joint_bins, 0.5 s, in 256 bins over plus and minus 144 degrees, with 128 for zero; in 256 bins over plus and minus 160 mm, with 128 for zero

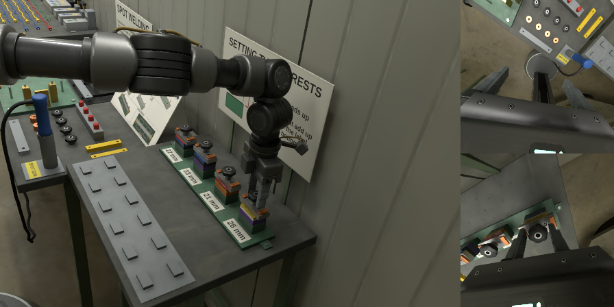R joints 93 53 -118 44 -74 19 115, 533 -646 104, 0 0 -100, -52 -86 0, 45. L joints 126 27 -89 137 -77 35 -156, 352 160 349, 0 0 -100, 0 -100 0, 110. Torso joints 792. Base. Camera -126 -1008 683, 70 48 -53, 61 -79 10

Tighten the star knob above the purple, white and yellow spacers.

132 128 118 132 133 133 80 105 128 128 128 128 128 128 128 255 128 128 128 128
